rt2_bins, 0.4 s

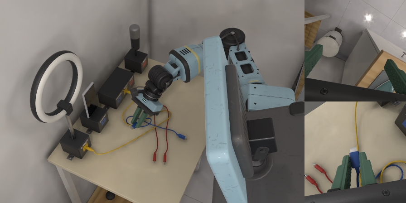R 481 -287 927, 36 47 -81, 79 -61 0, 16. L 289 321 1153, 0 0 -100, 0 100 0, 110. Base. Camera 286 466 2024, 11 -62 -78, -98 -17 0

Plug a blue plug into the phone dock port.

0 159 124 126 130 129 28 236 128 128 128 128 128 128 0 128 128 128
